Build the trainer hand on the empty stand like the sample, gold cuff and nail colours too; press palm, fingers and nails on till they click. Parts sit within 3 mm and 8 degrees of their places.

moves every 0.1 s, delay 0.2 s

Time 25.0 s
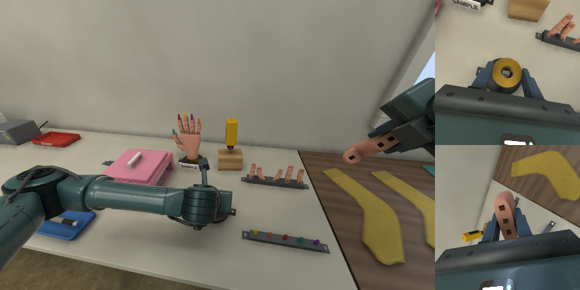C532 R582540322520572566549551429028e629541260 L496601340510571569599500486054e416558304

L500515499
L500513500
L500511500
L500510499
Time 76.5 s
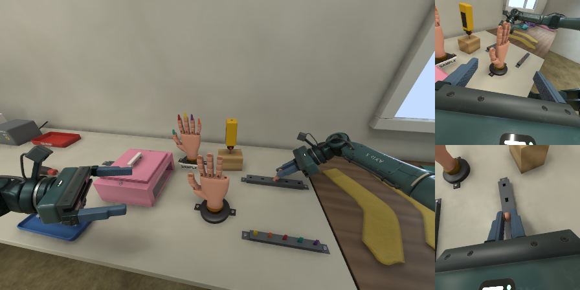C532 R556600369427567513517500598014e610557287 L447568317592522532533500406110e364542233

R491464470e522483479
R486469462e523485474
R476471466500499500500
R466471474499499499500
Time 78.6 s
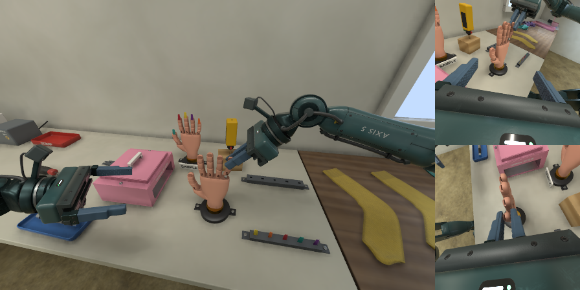C532 R505564335431571512517500599014e608539292 L447567317592522532533500406110e364541233

R500505503499500501500
R500507501
R501509500
R501510500
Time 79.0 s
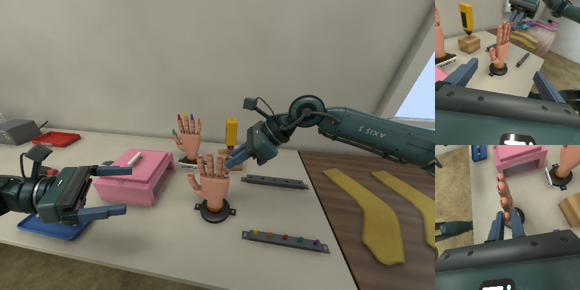C532 R505565337430571511516500599014e607540292 L447567317592522532533500406110e364542233

R500513500
R500516500500500499500
R500521500
R500526500
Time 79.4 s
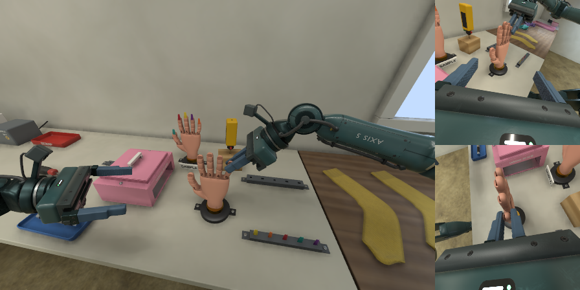C532 R505568337429570512517500599014e608542292 L447567317592522532533500406110e364542234

R500526500
hold
hold
hold
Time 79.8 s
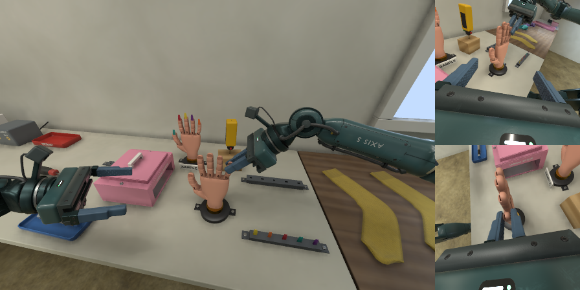C531 R505569337428568513517499599014e609543292 L447567317592522532533500406110e364542234

R500519500
R500512501
R500505501
R501499501
R501498501
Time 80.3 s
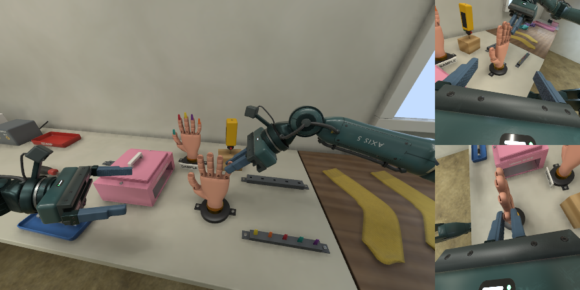C532 R505568337429569512516500599014e608542292 L447567317592522532533500406110e364542234

hold
R501497501
hold
R501497501500500499516
hold
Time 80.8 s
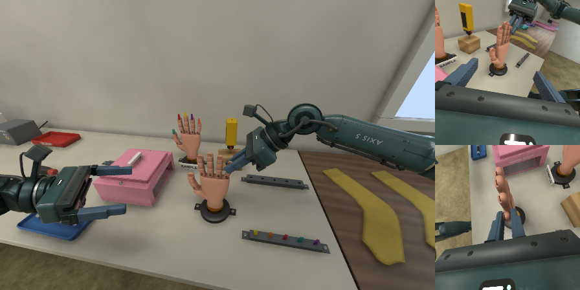C532 R505568336430570511516500599014e608542292 L447567317592522532533500406110e364541233

R501498500
hold
hold
hold
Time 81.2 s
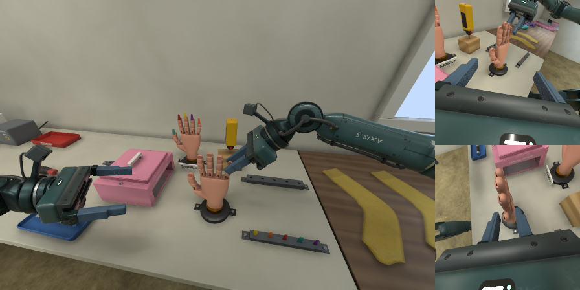C532 R505568337430571512516500599030e607541292 L447567317592522532533500406110e364542233

hold
hold
R500501500
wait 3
R509491498
R518483495
R525483482
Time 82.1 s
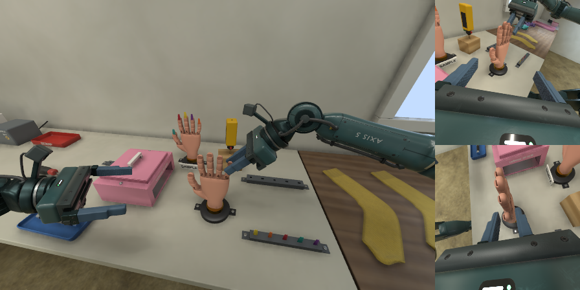C532 R508566336430571512517500599030e608541292 L448567317592522532533500406110e364542233

R526492470500500499500
R528507465499500494500e523494472
R529520469498500489497
R530528478497500484500
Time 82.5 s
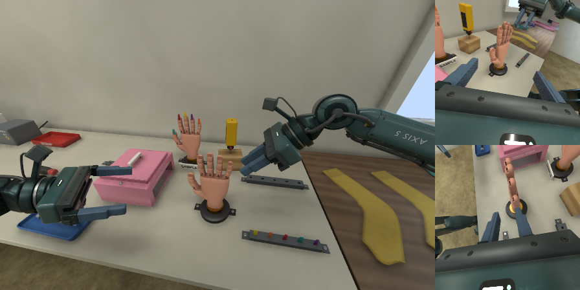C532 R517564326433573512517500599030e617539282 L447567317592522532533500406110e364542233

R532529485496500482500
R532528489496500481500
R532528489496500481496
R532527489497500481500
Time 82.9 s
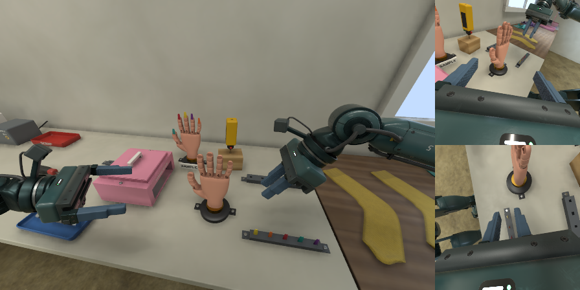C532 R530575319452587508517500599027e621538277 L447567317592522532533500406110e364541233

R532527489497500481500
R532526489496500482500
R532527489496500482497
R532530489497499482500
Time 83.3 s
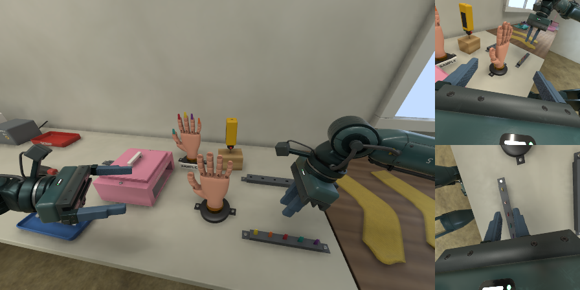C532 R544586314477597504517500599023e622538275 L447567317592522532533500406110e364541233

R529532490497499483500e498502502
R519531494498500489500
R508526497499500495500
R502517499
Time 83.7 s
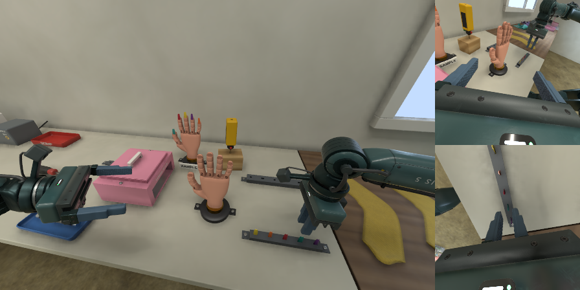C532 R555599311498600500517500599020e622540275 L447567317592522532533500406110e364541233

R500506500
hold
hold
hold
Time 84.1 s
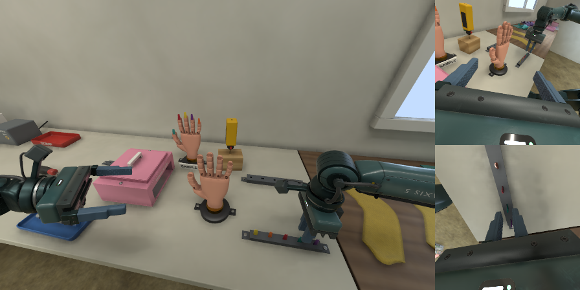C532 R555603310500600499517501599020e622542276 L447567317592522532533500406110e364542233

hold
R500499500
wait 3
R499506501501500499500
R499513501
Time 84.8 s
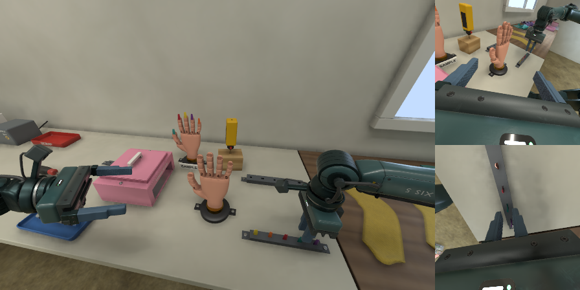C532 R555603310500600499517501599020e622541275 L447567317592522532533500406110e364542233

R499516500
R500514500
R500509500
hold
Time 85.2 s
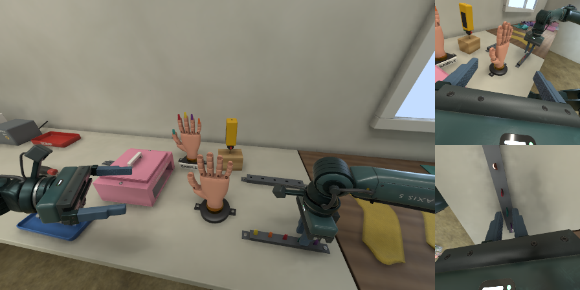C532 R555609311500600500517500599020e621544276 L447567317592522532533500406110e364542233

hold
R500500500500500500480
hold
hold
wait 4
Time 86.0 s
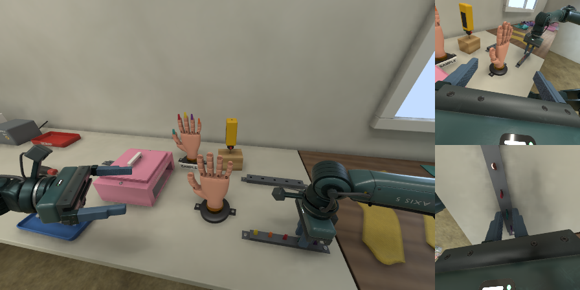C532 R555610311500600500517500599016e621544276 L447567317592522532533500406110e364542233

hold
hold
hold
R500489500
R499476501
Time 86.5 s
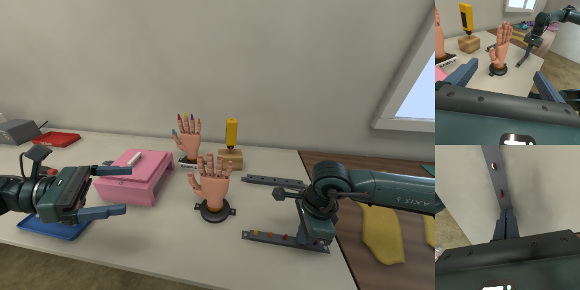C532 R555610310500600500517500599001e621544276 L447567317592522532533500406110e364542233

R493463501
R484458502
R468464503e480484527
R454474504e469485538
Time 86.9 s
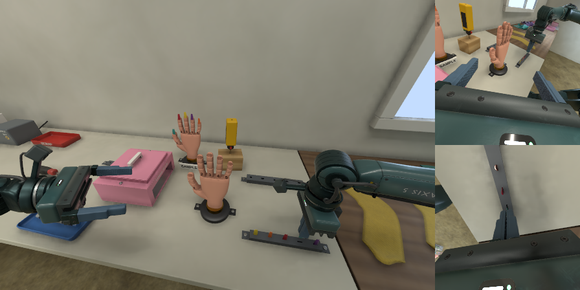C532 R553598311500600500517499599001e620540278 L447567317592522532533500406110e364542233

R447481504e459486542
R445483504
R446483504
R446482505
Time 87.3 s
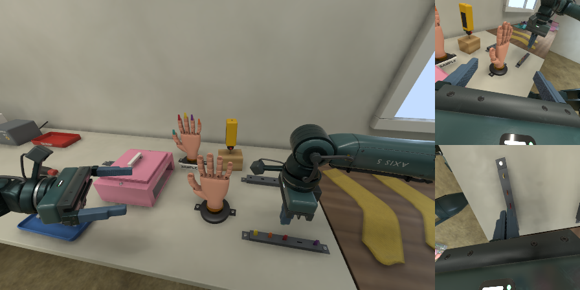C532 R535588312501600500517500599001e604534295 L447567317592522532533500406110e364542233

R446483504
R445483504
R446483504
R446482505
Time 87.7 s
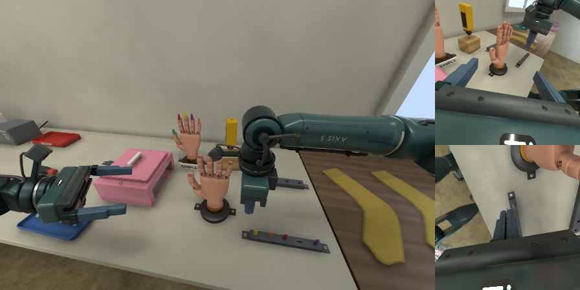C532 R512580314501600500517500599001e583529306 L448567317592522532533500406110e364541233

R446482505
R447483507
R454488517
R463493530
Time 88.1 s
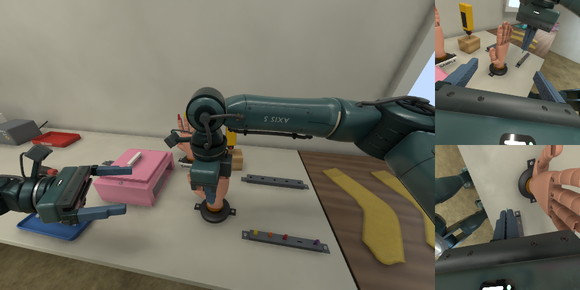C532 R489573316501600500517500599001e561525310 L448567317592522532533500406110e364542233

R481501542
R496507547
R505509540
R505507526
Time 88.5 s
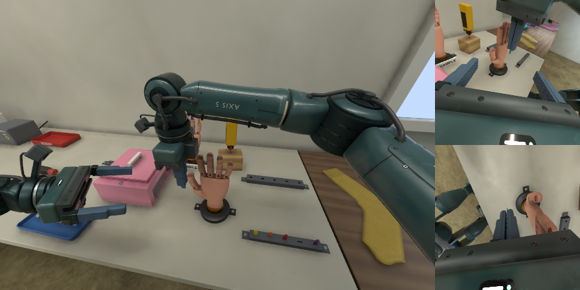C532 R477571329501600500517500599001e548525310 L448567317592522532533500406110e364542233

R503504514
R502502507
hold
hold
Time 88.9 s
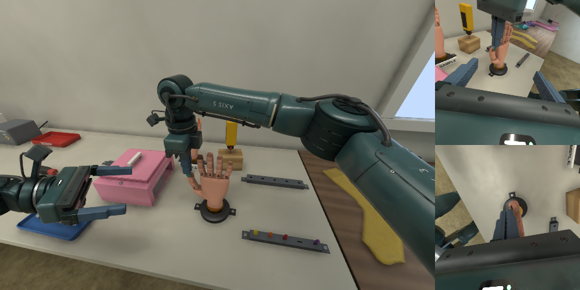C532 R478573338501600500517500599001e546527310 L447567317592522532533500406110e364542233

hold
R501501502
R502502504
R502504504
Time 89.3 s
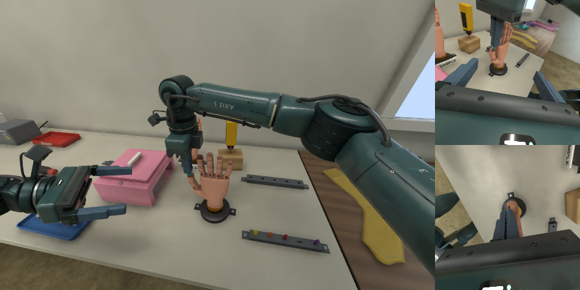C532 R478573339500600500517500599001e547527310 L447567317592522532533500406110e364542233

R501505502
R500507501500500501500
R500508500
R501511500
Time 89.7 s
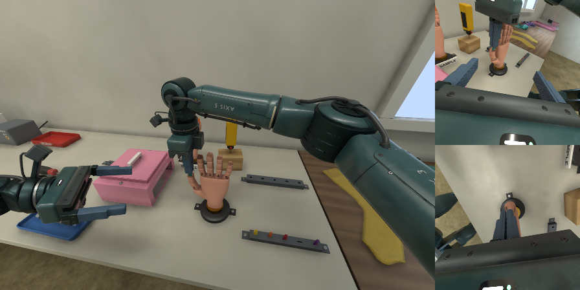C532 R478575340500600500517500599001e547528310 L447567317592522532533500406110e364542233

R500515500
R500512500
R500512500499500499500
hold
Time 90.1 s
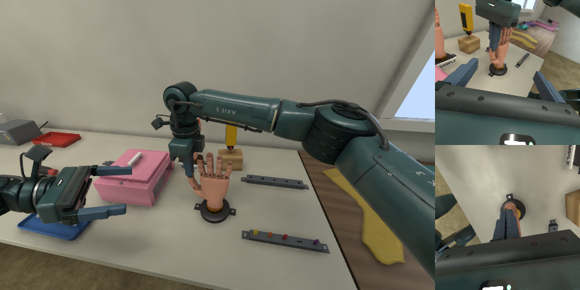C532 R478577340499600501517499599001e548529311 L447567317592522532533500406110e364542234

hold
R500506500
R500500500
R500498500
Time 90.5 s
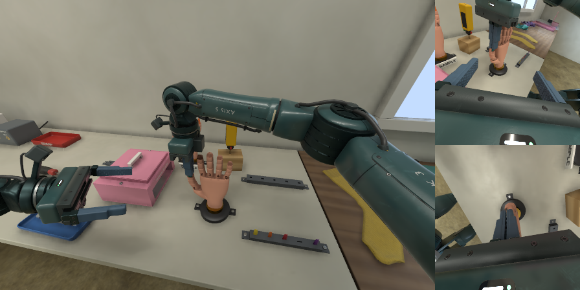C532 R478577340500600500517500599001e547529311 L447567317592522532533500406110e364542234

hold
hold
hold
R500498500500500500513
hold
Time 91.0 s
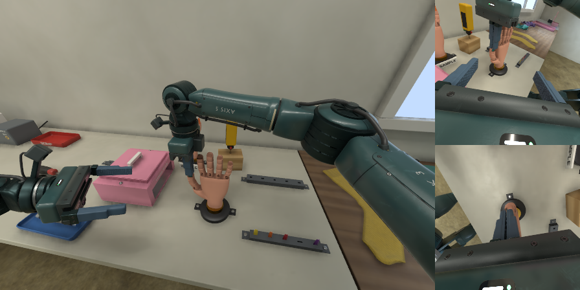C532 R479576340500600500517500599001e547529310 L447567317592522532533500406110e364541233

hold
hold
R500501500
hold
hold
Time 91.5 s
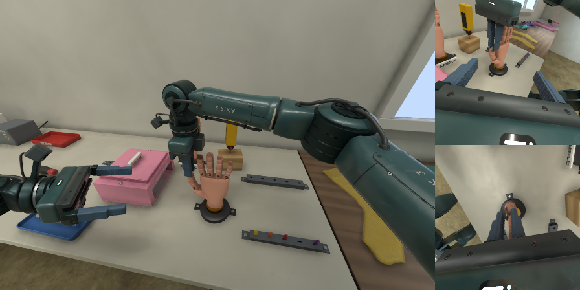C532 R479576340500600500517500599014e547528310 L447567317592522532533500406110e364541233

hold
hold
hold
R500501500
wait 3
R500487498
R499476493
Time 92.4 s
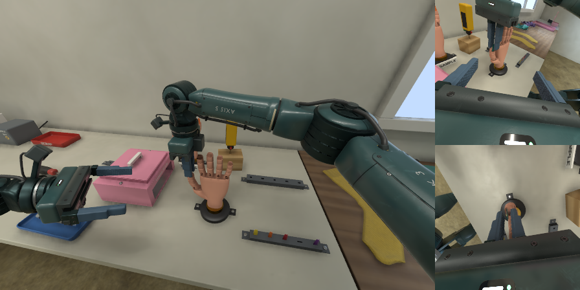C532 R479576340500600500517500599014e547529310 L447567317592522532533500406110e364542233

R496478476500500501500
R495489460500500502500
R511503461501500506500e537498501
R530511472502501511500e559508501
